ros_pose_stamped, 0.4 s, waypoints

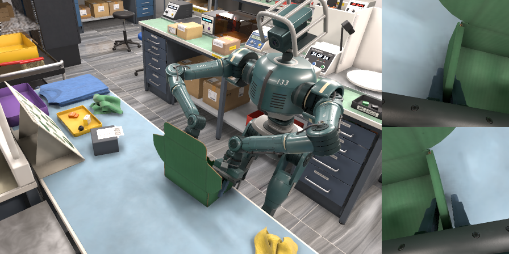R 513 -122 877, 45 -6 -89, 6 -99 10, 22. L 487 109 878, 44 4 -90, 10 -99 0, 9. Base. Camera 1119 633 1726, -56 -62 -56, -76 65 4
right_pose: {position: {x: 0.5125, y: -0.1216, z: 0.8772}, orientation: {x: 0.971, y: 0.042, z: 0.232, w: 0.040}}
right_gripper: {position: 0.0223}
left_pose: {position: {x: 0.4868, y: 0.1094, z: 0.8784}, orientation: {x: -0.973, y: -0.051, z: -0.227, w: 0.010}}
left_gripper: {position: 0.0089}
base: {forward: 0.0000, left: 0.0000, turn_left: 0.000}

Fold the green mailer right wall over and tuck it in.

right_pose: {position: {x: 0.5138, y: -0.1224, z: 0.8613}, orientation: {x: 0.969, y: 0.039, z: 0.239, w: 0.046}}
left_pose: {position: {x: 0.4878, y: 0.1086, z: 0.8782}, orientation: {x: -0.972, y: -0.050, z: -0.231, w: 0.008}}
left_gripper: {position: 0.0003}
base: {forward: 0.0000, left: 0.0001, turn_left: 0.000}
